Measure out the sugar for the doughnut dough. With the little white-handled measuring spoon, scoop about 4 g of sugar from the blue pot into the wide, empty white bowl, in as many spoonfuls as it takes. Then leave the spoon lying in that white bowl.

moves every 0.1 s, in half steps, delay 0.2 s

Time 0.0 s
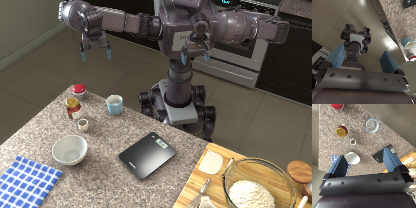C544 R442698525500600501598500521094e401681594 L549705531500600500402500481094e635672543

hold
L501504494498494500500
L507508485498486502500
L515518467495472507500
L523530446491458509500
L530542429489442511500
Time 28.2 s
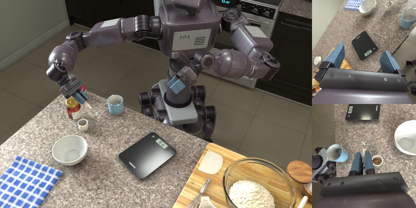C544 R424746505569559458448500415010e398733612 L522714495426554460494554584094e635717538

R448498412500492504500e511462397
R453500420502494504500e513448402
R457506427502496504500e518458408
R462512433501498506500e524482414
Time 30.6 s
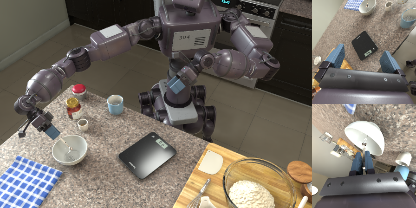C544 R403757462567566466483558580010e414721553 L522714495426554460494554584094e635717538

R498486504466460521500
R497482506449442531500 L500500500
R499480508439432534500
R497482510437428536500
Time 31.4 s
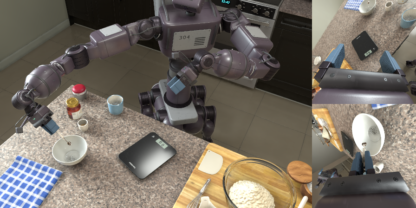C544 R402751465564570470429570511010e412718555 L522715495426554460494554584094e635717538

R499488508456450526500
R501492508469466517500
R500496504483482508500
hold
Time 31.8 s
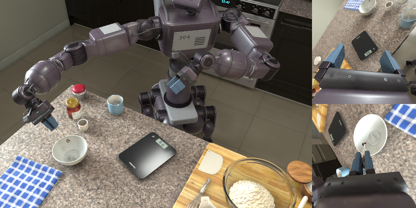C544 R402748467562573470423548459010e409716559 L522714495426554460494554584094e635717538

hold
hold
R507496505498496504500
R517494513495492507500
R530490525491486511500
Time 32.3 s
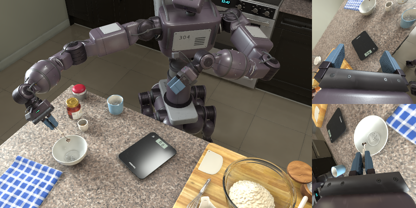C544 R402748467562572469424544452010e409716561 L522715495426554460494554584094e635717538

R541488536489482513500
R542486542489482513500
R540490545491486511500
R538492543493488509500
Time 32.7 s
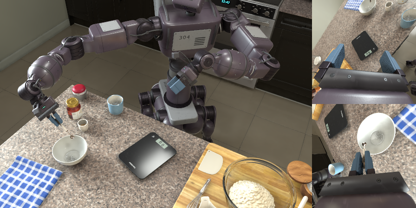C544 R407746472559575470426536444010e404712569 L522714495426554460494554584094e635717538

R536494543495490508500e486456547 Le500502500
R532496541497492508500e490474543
R528498544499494506500e488500543 Le502494500
R526498542499494506500e488522541
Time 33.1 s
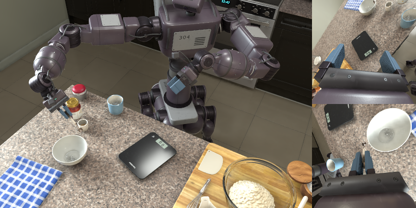C544 R415744481556577471429527435010e401703580 L522714495426554460494554584094e635718538

R531496553499494508500e485542556
R541496573497494510500e484546568 Le500498502
R548492586497492512500e487538577
R548494594497492514500e491532575
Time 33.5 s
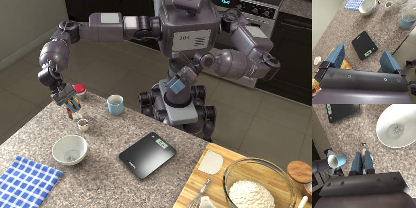C544 R421743491553580472430522432010e398706590 L522715495426554460494554584094e635717538

R550492590497492514500e494532573
R552492590497490514500e496524571
R550492592497490512500
R552494592497490512500
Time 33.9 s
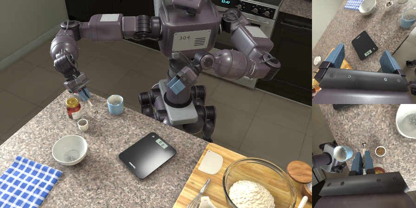C544 R431741509546584472432513428010e395714606 L522715495426554460494554584094e635717538

R548498586497492512500
R543496575497492512500
R533496559499494508500
R524498540501496506500
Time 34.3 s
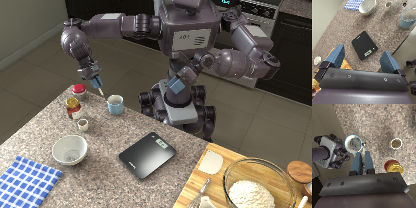C544 R441739528539588471435504424010e396719620 L522715495426554460494554584094e635717538

R514500521500498502500
hold
hold
hold
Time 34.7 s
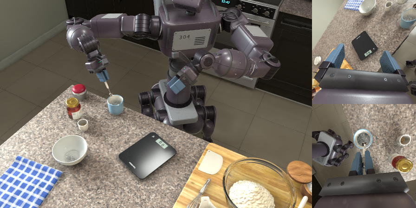C544 R446739537535589472437500422010e397721626 L522714495426554460494554584094e635716538

R500500500
R504504498
R512512495502500502500
R513524491502500504500
R509538487503500506500e497484488
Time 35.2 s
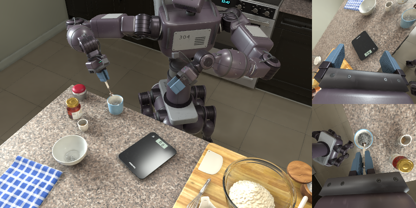C544 R446739537536589472437500422010e397721626 L522714495426554460494554584094e635716538

R505548486505500506500
R501552488505500506500
R503550488505500508500
R503550492505500508500
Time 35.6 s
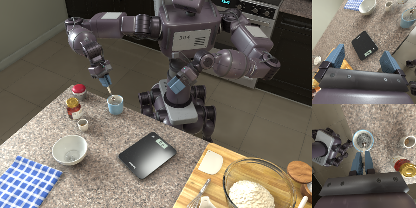C544 R448746535533591474438500422010e396718623 L522715495426554460494554584094e635717538

R507544491505500506500
R509536493
R509526493
R509520493498500498500
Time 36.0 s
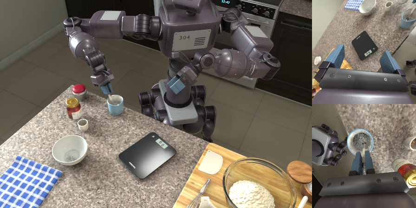C544 R449756533529593477438500422010e396716619 L522714495426554460494554584094e635717538

R509512491493500493500
R509508493491500489500
R506502495489500485500
R500498500484500481500
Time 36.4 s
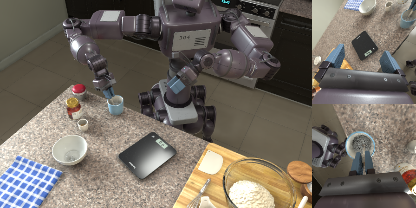C544 R451761531530592476438500422010e396717617 L522714495426554460494554584094e635717538

R494494505480500476500
R489492509477500472500
R485492513477500470500e526560570
R483492514477500470500e532566565
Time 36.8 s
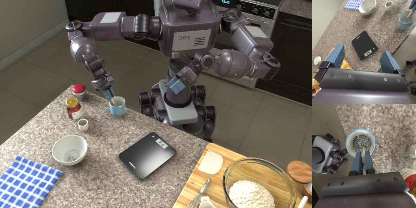C544 R452760531542584466438500422010e397726625 L522715495426554460494554584094e635717538

R483486514479500472500e533564557
R485478513482498476500e530552542
R489468513486498483500
R495458510491500489500
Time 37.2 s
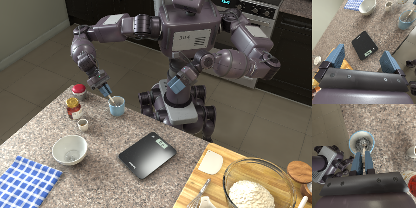C544 R448758534558567454437500422010e404739638 L522714495426554460494554584094e635717538

R497456508493500493500
R497466506495500494500
R498480504
R500492502500500498500
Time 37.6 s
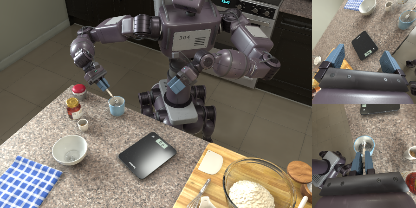C544 R447750536564558449438500422010e407743642 L522714495426554460494554584094e635717538

hold
R500500500
hold
hold
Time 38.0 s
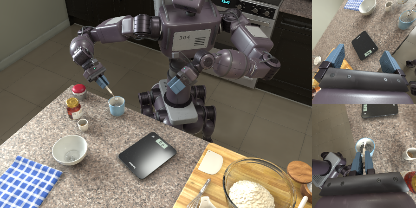C544 R447747537565556448438500422010e407743643 L522714495426554460494554584094e635717538

hold
hold
hold
hold
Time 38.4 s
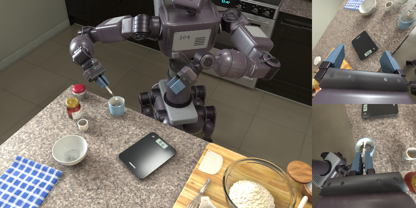C544 R447747537565556448438500422010e407743643 L522714495426554460494554584094e635717538

R493500489
R486498475500498500500
R474498454500494502500
R462498437500494502500
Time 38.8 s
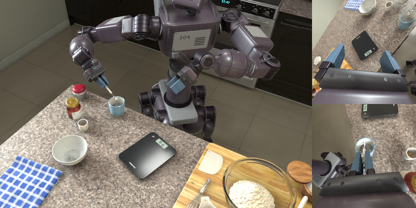C544 R446747536565556448438500422010e407743642 L522714495426554460494554584094e635717538

R451498420502492502500
R444498411502492502500
R442496407500492504500
R442496407500492504500
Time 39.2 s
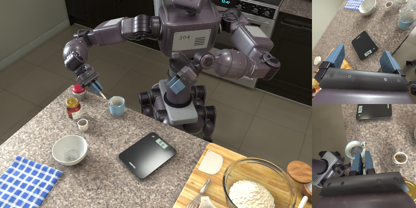C544 R439747524567557452441500419010e402742629 L522714495426554460494554584094e635717538

R444496407500492504500
R444496407502492504500
R442498407502492504500
R442498407500492504500
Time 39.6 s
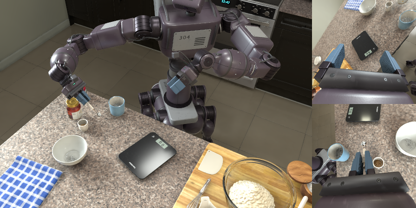C544 R427747505569558457447500415010e399737608 L522714495426554460494554584094e635717538

R444500413500492504500
R447504418500494504500e519466396
R451512428502496504500e524468408
R455520440503498506500
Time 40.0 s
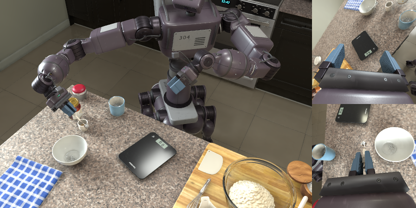C544 R415747486570560463453500412010e401731586 L522714495426554460494554584094e635717538

R461528449503500506500
R466534455505502506500
R472534460512508501500
R477526468522518496500
